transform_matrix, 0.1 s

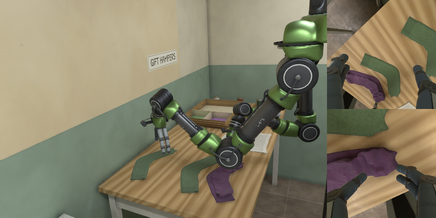R 352 -47 853, -2 -5 -100, -40 -91 5, 60, tips 0 -39 146, 12 38 147, -12 38 147. L 613 243 1002, 0 0 -100, 72 -69 0, 126, tips 0 75 145, 12 -74 146, -12 -74 146. Base. Camera 38 1170 1500, 49 -82 -29, -87 -48 -8
right matrix: 0.915 -0.403 -0.025 0.352 -0.404 -0.913 -0.048 -0.047 -0.003 0.054 -0.999 0.853; gripper: 0.060; thumb: 0.000 -0.039 0.146; index: 0.012 0.038 0.147; middle: -0.012 0.038 0.147
left matrix: 0.694 0.720 0.000 0.613 0.720 -0.694 0.003 0.243 0.003 -0.002 -1.000 1.002; gripper: 0.126; thumb: 0.000 0.075 0.145; index: 0.012 -0.074 0.146; middle: -0.012 -0.074 0.146
base: 0.000 0.000 0.000

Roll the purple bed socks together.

right matrix: 0.914 -0.405 -0.003 0.351 -0.405 -0.914 -0.001 -0.050 -0.002 0.002 -1.000 0.852; thumb: 0.000 -0.040 0.145
left matrix: 0.694 0.720 0.001 0.614 0.720 -0.694 0.003 0.243 0.003 -0.002 -1.000 1.002; index: 0.012 -0.074 0.147
